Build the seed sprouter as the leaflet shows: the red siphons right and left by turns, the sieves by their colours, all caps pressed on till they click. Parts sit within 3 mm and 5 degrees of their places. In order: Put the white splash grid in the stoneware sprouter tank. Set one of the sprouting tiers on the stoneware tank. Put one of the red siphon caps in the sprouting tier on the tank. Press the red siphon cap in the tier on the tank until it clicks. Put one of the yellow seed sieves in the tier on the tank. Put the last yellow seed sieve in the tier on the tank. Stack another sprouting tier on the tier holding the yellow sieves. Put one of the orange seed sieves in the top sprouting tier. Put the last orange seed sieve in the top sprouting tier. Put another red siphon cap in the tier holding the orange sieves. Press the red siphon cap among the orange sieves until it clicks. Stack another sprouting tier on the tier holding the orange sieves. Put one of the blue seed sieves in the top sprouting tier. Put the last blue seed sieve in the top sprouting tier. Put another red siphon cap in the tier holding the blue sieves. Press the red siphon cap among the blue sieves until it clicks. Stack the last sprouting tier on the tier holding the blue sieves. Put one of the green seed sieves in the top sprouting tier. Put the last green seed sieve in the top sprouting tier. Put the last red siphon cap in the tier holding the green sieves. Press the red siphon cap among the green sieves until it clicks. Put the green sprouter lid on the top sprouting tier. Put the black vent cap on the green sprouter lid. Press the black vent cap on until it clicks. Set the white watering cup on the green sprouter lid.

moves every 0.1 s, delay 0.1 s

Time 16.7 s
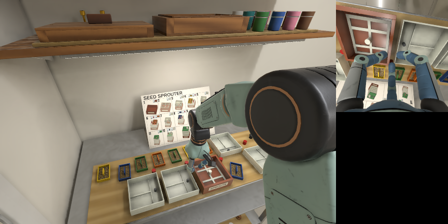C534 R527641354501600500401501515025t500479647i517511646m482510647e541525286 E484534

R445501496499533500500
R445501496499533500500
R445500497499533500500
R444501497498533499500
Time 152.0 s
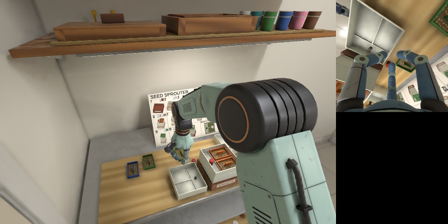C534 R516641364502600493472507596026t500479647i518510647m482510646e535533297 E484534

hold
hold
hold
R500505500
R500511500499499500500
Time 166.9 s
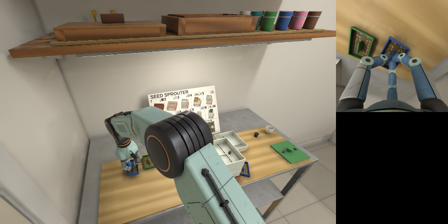C534 R458650363506600502403506476002t500490646i506505645m494505644e506553302 E484534

R500474500
R500485500i493492495m507492495
R500494500
hold
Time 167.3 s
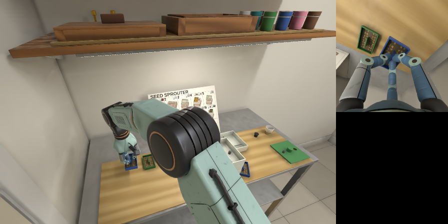C534 R458641363506600502403506476002t500490646i506505645m494505644e507549300 E484534

hold
hold
R506497499500503500500i494492495m506492496
R514493498500506500500
R527485497500512500500
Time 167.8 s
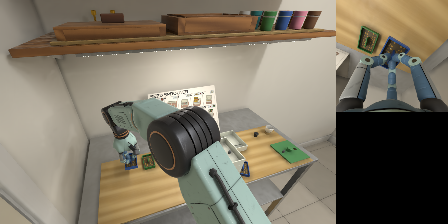C534 R459640362506600501403506477002t500490646i507505645m494505645e508548299 E484534

R538480496499517500500
R547476495499521500500
R550475494499522499500
R552473493499523499500i494491495m505491495
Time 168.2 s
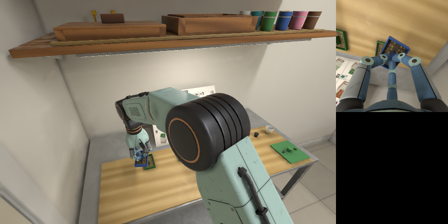C534 R474632361505600500400505500002t500489646i507504645m494505645e518538295 E484534

R551474493499523499500
R551474494499523499500
R551476494499523499500
R553479494499524499500
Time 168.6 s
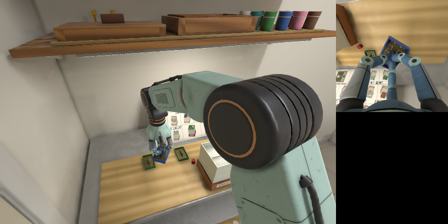C534 R496621358505600497406506535002t500489646i507504645m493504645e530528288 E484534

R555482494500525499500t500512494i495492496m504492496
R556486494500525499500
R556490493499525499500
R558495493499526499500
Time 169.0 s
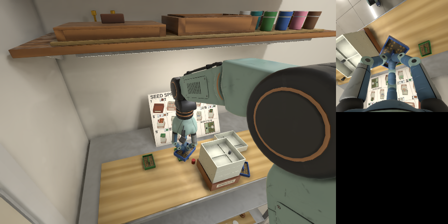C534 R520613355504600495425507566001t500489646i506504645m494504644e540521280 E484534

R558499493500526499500
R553501493500523499500t500513493i497492496m503492497
R547502494500521499500
R535502496500516499500
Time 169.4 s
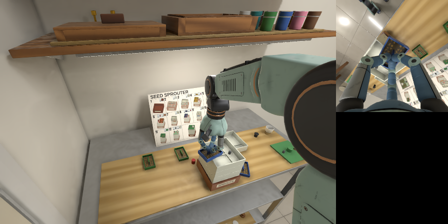C534 R544612352502600493455507589001t500489646i506504645m494504644e546519275 E484534

R522501498499510499500
R509500499
R502500500500501499500
hold
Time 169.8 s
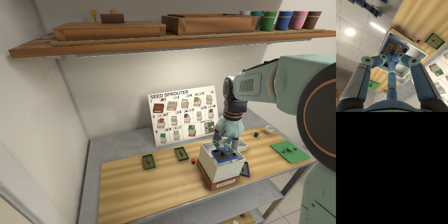C534 R555612351501600492471508595001t500489646i506504645m494504645e549518275 E484534

hold
hold
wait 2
R499506500502499500500
R498512500503499500500
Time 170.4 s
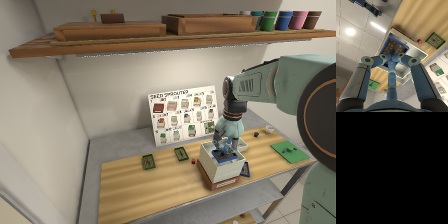C534 R555612351502600492471508595001t500489646i506504645m494504645e549518275 E484534

R498518501
R499521501
R500518501
R500514499
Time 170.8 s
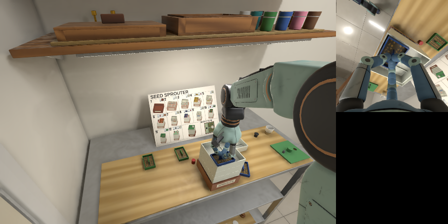C534 R554620351502600495470506595001t500489646i506504645m494504645e549519276 E484534

R500508500
R501504501500501500500t500511495i498495498m502495498
R501502501t500504498i499498499m501498499
Rt500499500i501500500m499500500
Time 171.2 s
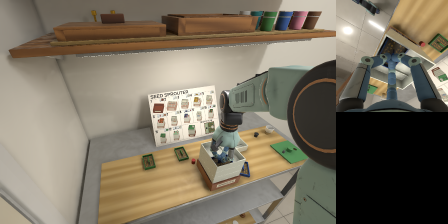C534 R554624351502600494471506595001t500489646i506504645m494504645e549520278 E484534

Rt500497500i503501500m497501500
Rt500496500i504502500m496502500
hold
Rm497501500
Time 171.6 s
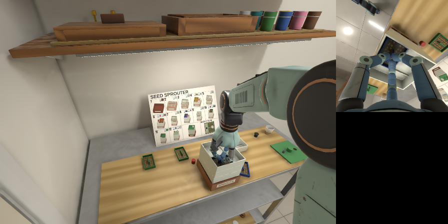C534 R555624351502600494471506596007t500485647i509505645m492505645e549520278 E484534

Ri503502501m497502501
Ri503502501m497502501
Rm497502502
R500500501i502501501
hold
